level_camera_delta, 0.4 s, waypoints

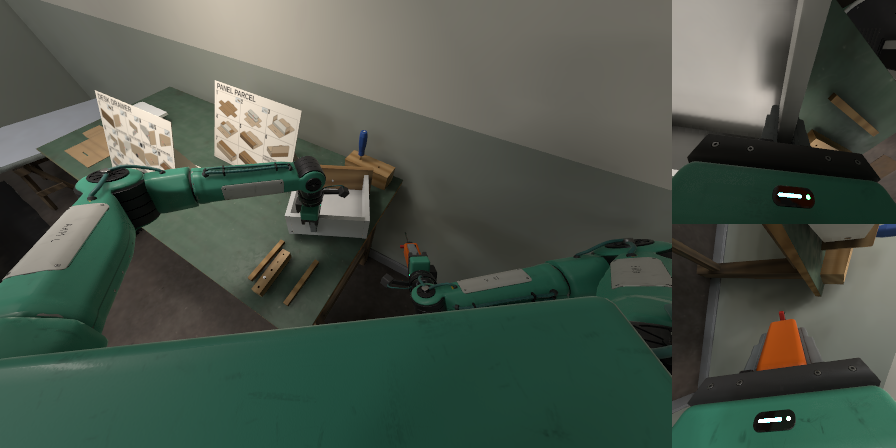R 235 632 316, 10 50 86, -11 -85 51, 42. L -71 601 403, -2 100 -7, -8 -7 -99, 15. Base. Head -6 55. Camera 670, 0 83 56, 100 0 0

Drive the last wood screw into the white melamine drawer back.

R500499500500500500490 L451504534505541500485 B500500500
